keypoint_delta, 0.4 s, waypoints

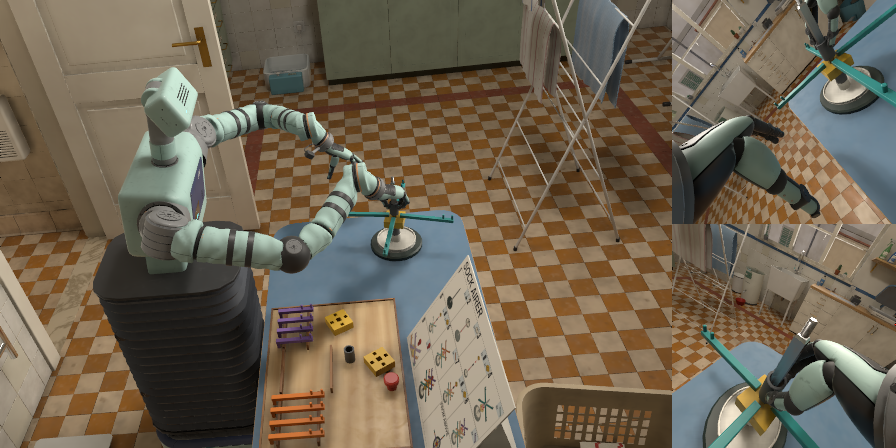R 53 1102 1485, 1 93 37, 100 -2 3, 18, tips 12 23 104, 21 54 105, 6 53 105. L -87 1106 1669, 0 100 0, -100 0 -2, 81, tips 13 10 103, 18 -89 104, 3 -90 105. Base. Camera 1256, -6 61 79, 99 10 0

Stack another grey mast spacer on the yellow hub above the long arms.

R500513500514499500485500499t502511497i498492498m500496498 L500500500500500500500500500 B500500500
